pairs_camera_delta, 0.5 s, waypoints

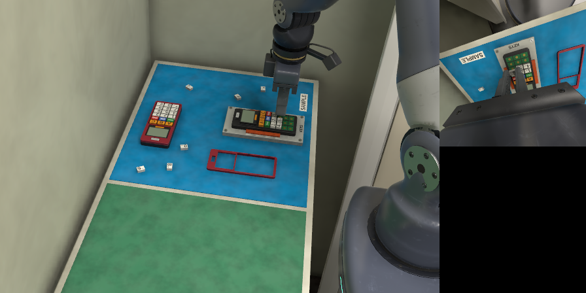R 127 -83 1194, -5 75 67, -15 65 -74, 14. Base. Camera 772, 5 -75 -66

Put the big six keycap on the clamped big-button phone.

position x=+0 y=+5 z=+4 rotation rx=+0.3 ry=+0.1 rz=-0.4 grip=-3 | base forward=+0 left=+0 turn_left=+0.0
